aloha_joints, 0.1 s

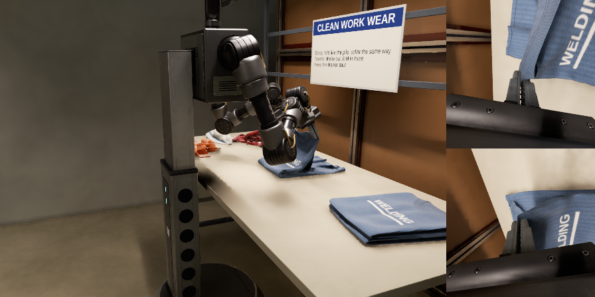R joints 15 12 -36 127 3 -108 -56, 475 -136 1005, 50 1 -87, -87 -1 -50, 4. L joints 19 8 -40 121 10 -105 -67, 494 94 1003, 49 -7 -87, -86 13 -50, 4. Torso joints 875. Base. Camera -442 -1445 1340, 33 91 -24, 94 -35 -1
[0.328, 0.148, -0.696, 2.116, 0.182, -1.833, -1.165, 0.04, 0.269, 0.205, -0.628, 2.213, 0.053, -1.883, -0.974, 0.03, 0.875, 0.000, 0.000, 0.000]

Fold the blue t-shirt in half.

[0.349, 0.131, -0.688, 2.074, 0.231, -1.831, -1.221, 0.03, 0.279, 0.179, -0.594, 2.176, 0.076, -1.882, -1.035, 0.00, 0.876, 0.000, 0.000, 0.000]
